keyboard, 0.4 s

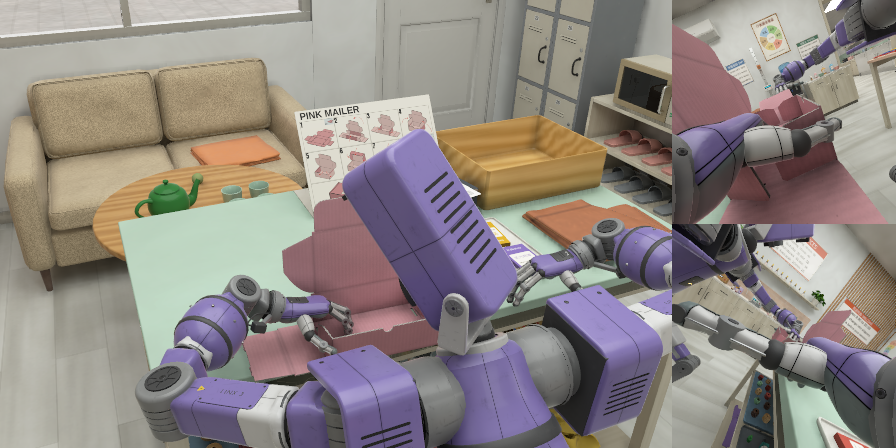R 409 824 1136, -46 88 -12, -85 -47 -22, 69, tips 122 1 31, 25 85 126, 3 85 131, -16 80 124. L -13 856 1047, 46 89 -4, -83 42 -38, 32, tips 101 -35 83, 21 -80 126, 1 -84 124, -13 -91 127. Base. Camera 1679, 0 48 88, 100 1 0

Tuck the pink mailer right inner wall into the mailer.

R> a73 f14 w9 q3 x22 index -2 -18 -4 middle 1 -18 -5 ring 3 -17 -5 L> x15
